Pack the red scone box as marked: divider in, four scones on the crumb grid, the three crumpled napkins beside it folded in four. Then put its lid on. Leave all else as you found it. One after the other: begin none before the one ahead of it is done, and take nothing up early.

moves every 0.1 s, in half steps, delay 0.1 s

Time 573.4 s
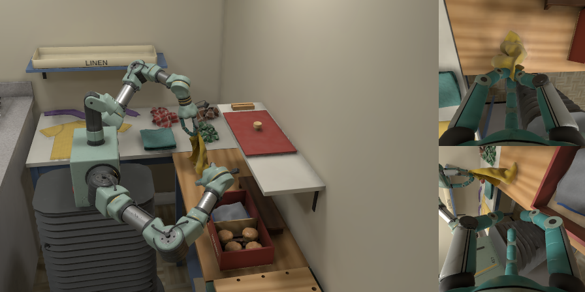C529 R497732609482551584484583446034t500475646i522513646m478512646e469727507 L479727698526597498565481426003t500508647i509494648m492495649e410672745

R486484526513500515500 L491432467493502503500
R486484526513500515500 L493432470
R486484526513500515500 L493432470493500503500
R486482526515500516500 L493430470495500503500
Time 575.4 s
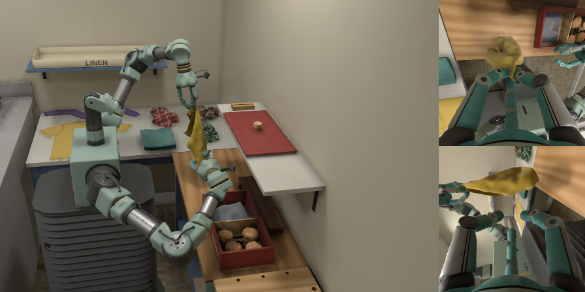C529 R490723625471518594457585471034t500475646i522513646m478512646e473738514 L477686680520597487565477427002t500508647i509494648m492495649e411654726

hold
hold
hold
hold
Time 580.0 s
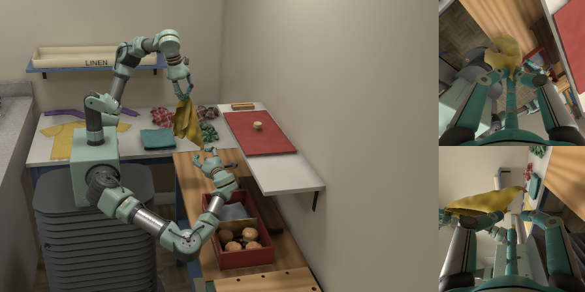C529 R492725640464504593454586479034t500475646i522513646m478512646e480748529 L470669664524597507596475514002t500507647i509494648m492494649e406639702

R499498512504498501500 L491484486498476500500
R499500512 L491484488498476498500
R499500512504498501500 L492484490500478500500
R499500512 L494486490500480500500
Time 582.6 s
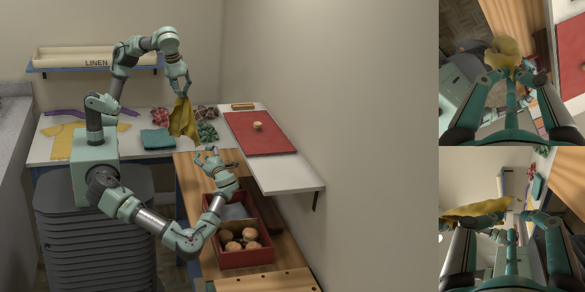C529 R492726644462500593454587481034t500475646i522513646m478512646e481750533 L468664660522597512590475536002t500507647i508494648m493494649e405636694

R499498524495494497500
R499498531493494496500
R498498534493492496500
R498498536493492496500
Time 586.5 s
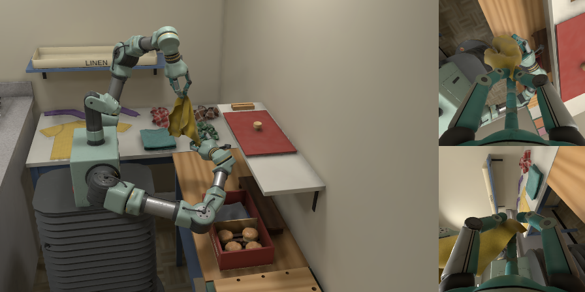C529 R484727673452512587461586466019t500482646i515509647m485509646e491743559 L468665660522597511590475536002t500507647i508494648m493494649e405636694

R495496497t500504500i496498500m504498500
R495496497t500504500i496497500m504497500
R495498497t500504500i495497500m504497500
R495498497t500504500i495497500m504497500
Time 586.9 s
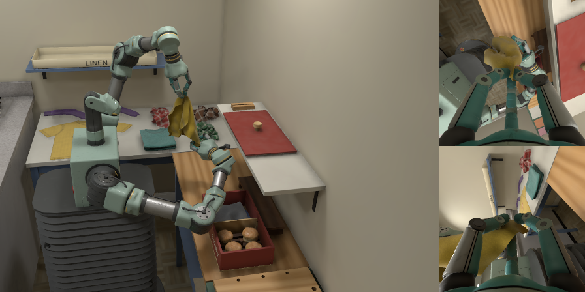C529 R483726672452512587461586466009t500487646i511506647m489507647e491742558 L468665660522597511590475536002t500507647i508494648m493494649e405636694

Rt500505500i495497500m504498500
R498498500t500505500i495497500m505497500
Rt500505500i494497499m506497499
Rt500506500i493497499m507496499
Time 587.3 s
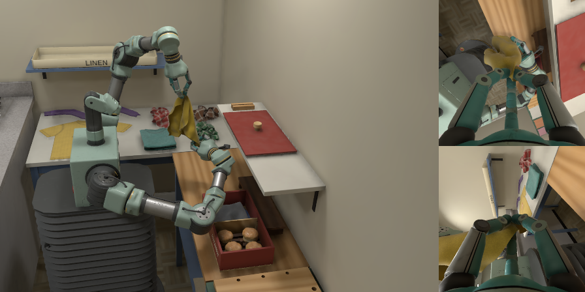C529 R483726672452512587461586466002t500491647i507503648m491505648e491743558 L468665660522597511590475536002t500507647i508494648m493494649e405636694

R498496500t500504499i495498498m504497498
Rt500511494i485492491m515491491
Rt500520488i475486482m526484482
Rt500525483i469483474m532481473
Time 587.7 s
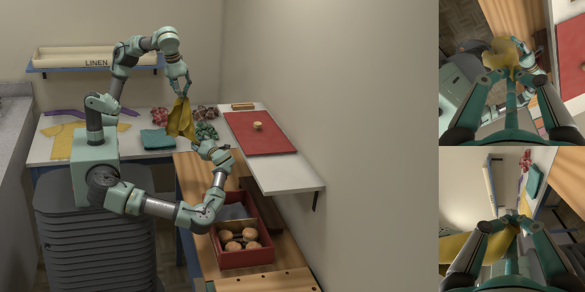C529 R483726672452512587461586466000t500493648i505502648m492505649e491742558 L468665660522597511590475536002t500507647i508494648m493494649e405636694

Rt500525484m532481474
hold
Ri470483475
hold
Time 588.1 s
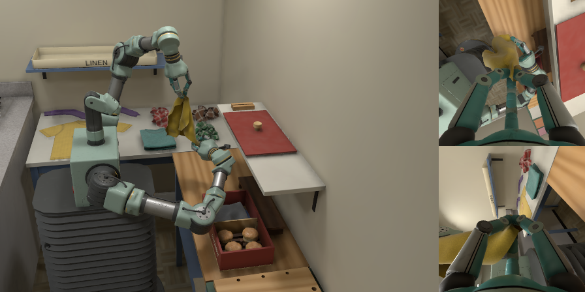C529 R483726672452512587461586466000t500493648i505502648m494506649e491742558 L468665660522597511590475536002t500507647i508494648m493494649e405636694

hold
R495496497498502500500 L494498507
R491492494497502497500 L492498517498504500500e505508524
R484488488493506496500e503468478 L489498530498508500500e505514542
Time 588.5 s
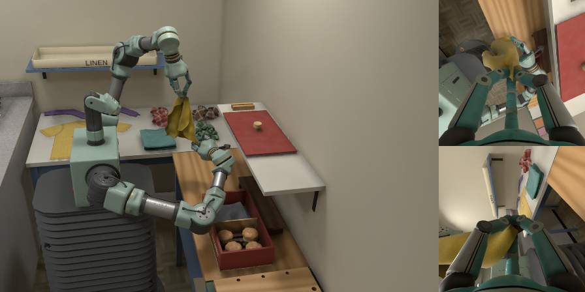C529 R483726672452513587461586466000t500493648i505502648m494506649e491742558 L468665660522597511590475536002t500507647i508494648m493494649e405636694

R481484485489508493500e504458472 L486500542496514499500
R477480483485510493500 L484502552497516497500
R476478480483510492500 L483504556497518497500
R476476480483510492500 L483508558496520499500
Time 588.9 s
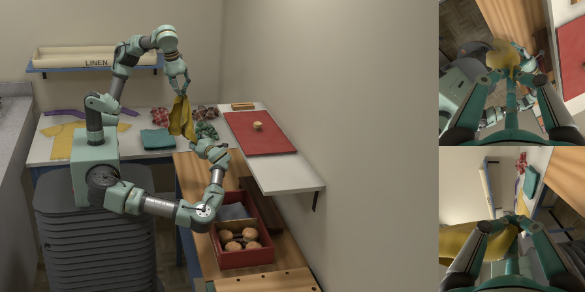C529 R480724669457520588463585462000t500493648i505502648m494506649e491734552 L466665668523597508593475529002t500507647i508494648m493494649e404639706

R478474481483510492500 L483510558496520499500
R482474479483510492500 L485512558496522499500
R484472480483510492500 L485514558496522499500
R486470480483510492500 L487516557496524499500
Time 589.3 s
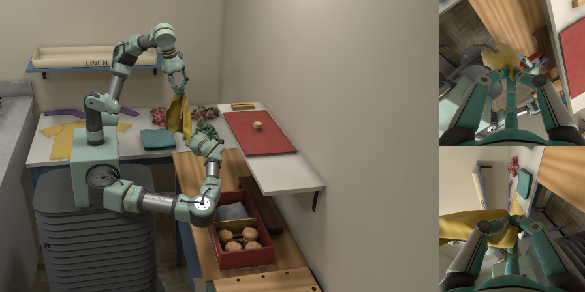C529 R477721666463531588464582456000t500493648i505502648m494506649e491722547 L464667678525597502595475518002t500507647i508494648m493494649e400643717

R486470482483510494500 L488520555496524499500
R488468481483510494500 L490522553494526499500e495540565
R488466481483508494500 L491524549492526498500e503548568
R490464481481508494500 L493526548490526498500e505554569
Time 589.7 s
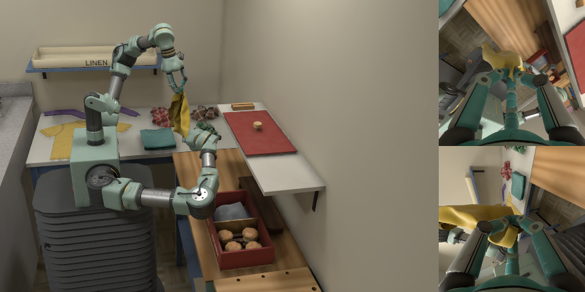C529 R476716663470541586464579450000t500493648i505502648m494506649e490711545 L462671687525597496597475504002t500507647i508494648m493494649e398650728

R488464481481508494500 L494530546489524495500e500554564
R490464481481510496500 L496536544487524495500e494554560
R490462481483510494500 L496540542486524497500
R492460482483508494500 L497542538486526497500
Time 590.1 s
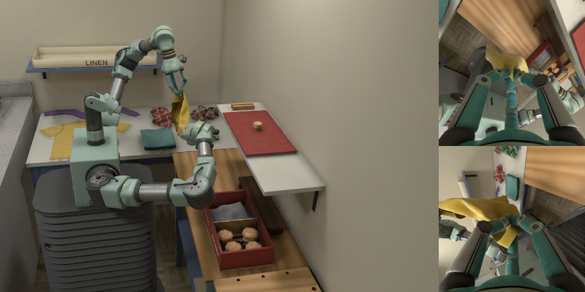C529 R474711659476551582464574443000t500493648i505502648m494506649e487699544 L462677695526595485596473492002t500507647i508494648m493494649e397659739

R494462482481508494500 L500546535488526497500
R495462485481508496500 L502546529488526497500
R497462487481510496500 L502548525488524497500
R497462487482510496500 L502548517487524495500
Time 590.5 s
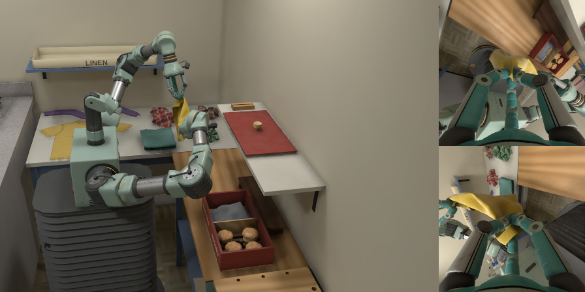C529 R474705657481560578463569438000t500493648i505502648m494506649e485692544 L462684700524594475594471481002t500507647i508494648m493494649e397666745

R499464487483510494500 L504548511485524494500
R501464488482508496500 L503548505483522492500
R500464490482508496500 L504548501483522492500
R500464490482510498500 L505550497482520490500
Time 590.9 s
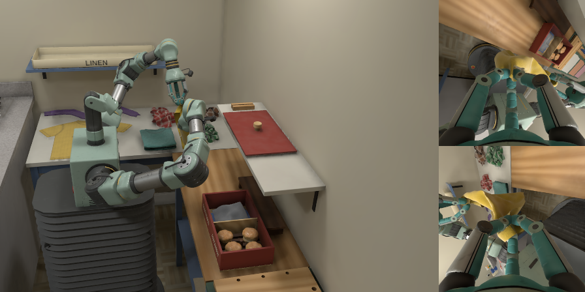C529 R474699655487569571461563432000t500494648i505502648m494506649e480680547 L463694703523590462588465469002t500507647i508494648m493494649e396678753

R500464490482510498500 L507550495482520490500
R502466490480510497500 L508552494482520490500
R502466490480510497500 L509552490484520490500
R502466490482510498500 L509554488484520490500
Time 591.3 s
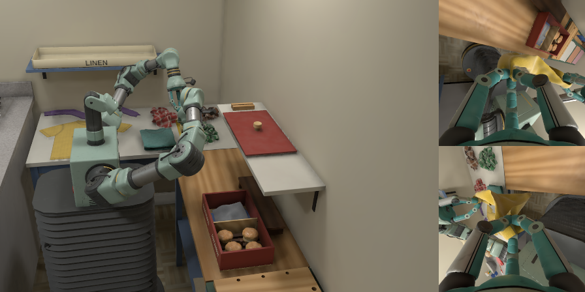C529 R475693653492577564458555428000t500494648i505502648m494506649e476671551 L464703702522584450582456463002t500507647i508494648m493494649e395688758

R502464492482510498500 L508554483482520490500
R504466493482510498500 L509554479482520490500
R503466495482510498500 L509552477483518492500
R505468495482510496500 L509548477485516493500
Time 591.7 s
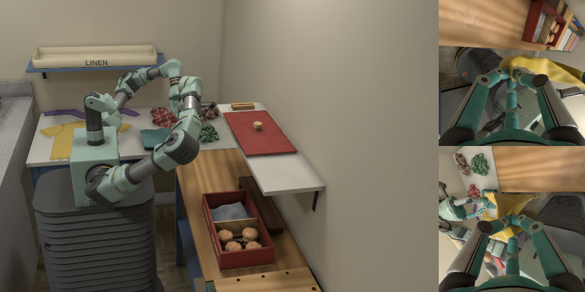C529 R476688652496583555454547425000t500494648i505502648m494506649e471664555 L466712699520577439574448459002t500507647i508494648m493494649e395696761

R503470495484508496500 L509542477487514493500e505522505
R503476495488506497500 L507532479491510494500e505516503
R501484496492504498500 L504522484493506496500
R501490496 L500510490497504497500
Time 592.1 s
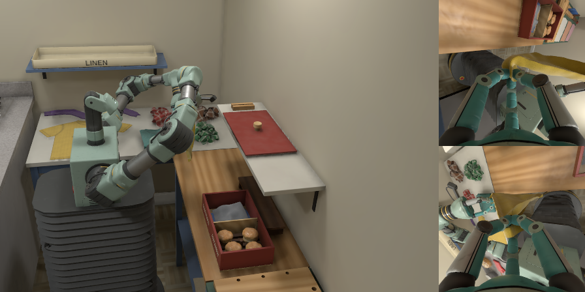C529 R477684652499588548451542423000t500494648i505502648m494507649e468659559 L468719696518572433569442457002t500507647i508494648m493494649e396699762

R500494498498502500500
R498496498 L498498498
L498498498
hold
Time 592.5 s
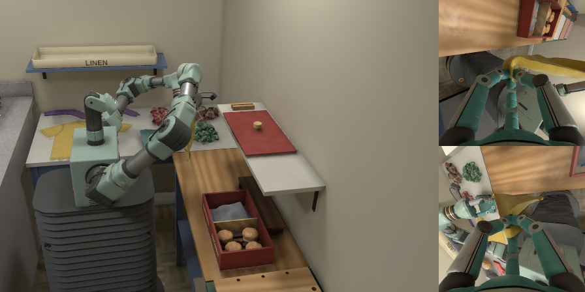C529 R477683652500589546450540423000t500494648i505502648m494506649e467658560 L468721695518571431568441457002t500507647i508494648m493494649e396700762

hold
hold
R499498496 L499496496
R499498494 L499496494
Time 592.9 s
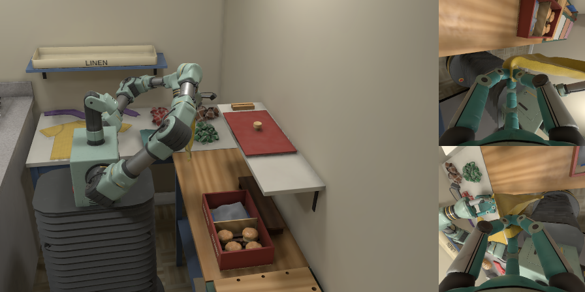C529 R477683652500589547450540423000t500494648i505502648m494506649e467658560 L468721695518571431568441457002t500507647i508494648m493494649e396700762

hold
hold
hold
hold
